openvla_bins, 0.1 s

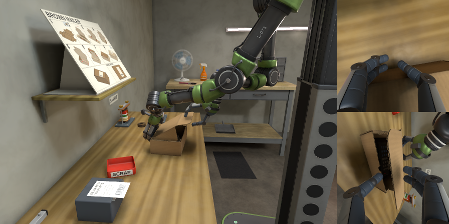R 112 34 1075, -76 54 35, -60 -79 -9, 44, tips 0 -31 146, 12 30 147, -12 31 147. L -96 126 1117, -30 86 42, 44 -26 86, 20, tips 0 19 146, 12 -18 147, -12 -18 146. Base. Camera 498, -1 -96 -28

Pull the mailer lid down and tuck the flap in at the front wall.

131 126 126 128 128 128 66 128 128 128 128 128 128 128 128 128 128 128 128 128 128 128 41 128 128 128 128 128 128 128 128 128 128 128 128
